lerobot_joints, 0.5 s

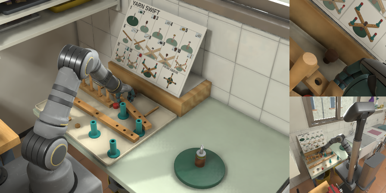R joints -14 37 15 102 -78 28 103, 539 190 35, 2 6 -100, 98 -19 1, 24, tips 13 20 104, 18 57 105, 4 57 106. Torso joints 580. Base. Camera -265 -717 991, 57 56 -61, 70 -72 0
{"j1.pos": -14.1, "j2.pos": 37.3, "j3.pos": 15.2, "j4.pos": 102.3, "j5.pos": -78.1, "j6.pos": 27.5, "j7.pos": 103.4, "grip.pos": 30, "thumb_x.pos": 12.9, "thumb_y.pos": 20.1, "thumb_z.pos": 104.4, "index_x.pos": 17.5, "index_y.pos": 57.1, "index_z.pos": 105.0, "middle_x.pos": 4.0, "middle_y.pos": 56.8, "middle_z.pos": 105.5, "t1.pos": 579.7, "forward.pos": 0.0, "left.pos": 0.0, "turn_left.pos": 0.0}

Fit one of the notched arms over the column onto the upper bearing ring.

{"j1.pos": 2.6, "j2.pos": 32.9, "j3.pos": 23.2, "j4.pos": 98.8, "j5.pos": -62.1, "j6.pos": 24.2, "j7.pos": 74.2, "grip.pos": 12, "thumb_x.pos": 14.9, "thumb_y.pos": 43.1, "thumb_z.pos": 96.7, "index_x.pos": 16.9, "index_y.pos": 41.5, "index_z.pos": 100.1, "middle_x.pos": 4.1, "middle_y.pos": 47.0, "middle_z.pos": 102.3, "t1.pos": 579.7, "forward.pos": 0.0, "left.pos": -0.1, "turn_left.pos": 0.0}
